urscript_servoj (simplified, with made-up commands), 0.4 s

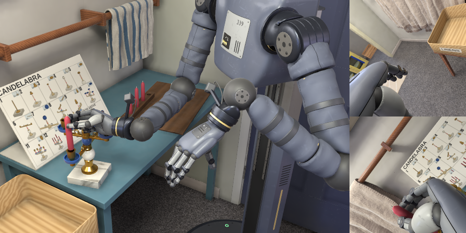R joints 17 -1 -43 80 104 80 -3, 609 -105 283, 100 0 -3, -1 -100 -4, 13, tips 16 30 125, 24 57 126, 6 59 125, -10 43 56, -22 42 51. L joints -5 41 3 144 32 -94 30, 387 278 313, 0 0 -100, -100 0 0, 96, tips 15 12 123, 21 -105 124, 4 -107 125, -13 -107 122, -28 -104 102. Torso joints 847. Base. Camera 735 935 882, -36 -79 -49, -91 40 3
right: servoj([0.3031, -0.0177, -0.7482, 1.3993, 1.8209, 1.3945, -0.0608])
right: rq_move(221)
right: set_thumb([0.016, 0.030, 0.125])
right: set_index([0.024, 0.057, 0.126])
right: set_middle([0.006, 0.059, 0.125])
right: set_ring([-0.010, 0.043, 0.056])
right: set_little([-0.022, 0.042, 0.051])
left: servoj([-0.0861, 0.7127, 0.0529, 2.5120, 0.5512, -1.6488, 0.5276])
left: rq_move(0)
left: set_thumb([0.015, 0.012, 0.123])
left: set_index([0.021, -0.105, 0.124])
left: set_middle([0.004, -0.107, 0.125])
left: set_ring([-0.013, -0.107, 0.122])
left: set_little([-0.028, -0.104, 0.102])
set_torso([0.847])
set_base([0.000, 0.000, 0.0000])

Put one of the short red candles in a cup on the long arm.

right: servoj([0.3022, -0.0211, -0.7493, 1.3626, 1.8109, 1.3873, -0.0237])
right: rq_move(255)
right: set_thumb([0.018, 0.043, 0.122])
right: set_index([0.022, 0.048, 0.123])
right: set_middle([0.006, 0.056, 0.124])
right: set_ring([-0.011, 0.043, 0.055])
right: set_little([-0.021, 0.042, 0.051])
left: servoj([-0.0843, 0.7125, 0.0512, 2.5108, 0.5508, -1.6493, 0.5277])
left: set_middle([0.005, -0.106, 0.125])
